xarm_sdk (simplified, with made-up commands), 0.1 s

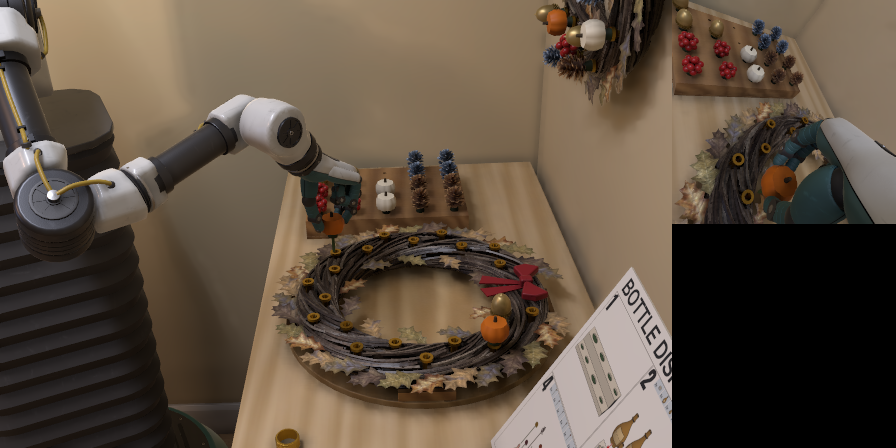R 430 -368 116, 0 0 -100, 94 35 0, 32, tips 16 25 124, 24 71 125, 7 73 125, -10 43 56, -22 41 51. Base. Camera 30 -1437 721, 31 82 -47, 92 -39 -6
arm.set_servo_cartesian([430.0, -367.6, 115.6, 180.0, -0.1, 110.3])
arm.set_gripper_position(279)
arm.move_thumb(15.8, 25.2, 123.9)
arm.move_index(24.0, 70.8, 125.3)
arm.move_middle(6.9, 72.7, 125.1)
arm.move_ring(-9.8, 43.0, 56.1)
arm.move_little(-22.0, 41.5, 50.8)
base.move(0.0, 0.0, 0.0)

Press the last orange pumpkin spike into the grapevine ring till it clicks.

arm.set_servo_cartesian([430.6, -367.8, 83.9, 180.0, 0.1, 110.3])
arm.set_gripper_position(148)
arm.move_thumb(19.2, 58.3, 110.9)
arm.move_index(21.6, 54.3, 121.0)
arm.move_middle(6.2, 55.5, 119.0)
arm.move_ring(-10.0, 42.8, 56.0)
arm.move_little(-21.4, 41.5, 51.5)
base.move(-0.1, 0.0, 0.0)
